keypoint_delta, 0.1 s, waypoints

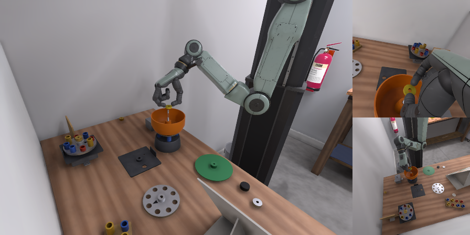R -22 345 714, 7 95 -30, -97 0 -25, 10, tips 23 35 129, 24 75 131, 8 53 80, -13 50 72. Base. Camera 1401, 2 48 88, 100 -3 0

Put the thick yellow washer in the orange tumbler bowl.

R496534501496501500505501502t500501499i500497498r500500500 B500500500
